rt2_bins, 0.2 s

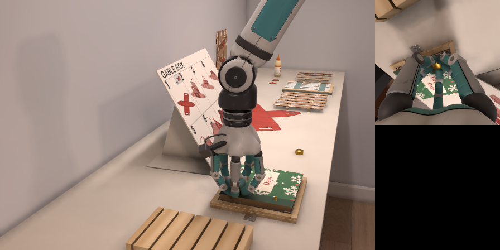R 640 33 842, 0 0 -100, 14 -99 0, 17, tips 0 -14 145, 11 -7 145, 12 9 145, -8 18 145, -18 -4 144. Camera 519 776 1244, 28 -90 -32, -96 -29 -2

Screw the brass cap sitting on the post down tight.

0 128 128 128 128 128 48 254 128 128 128 128 129 127 127 128 127 127 127 128 129 127 127
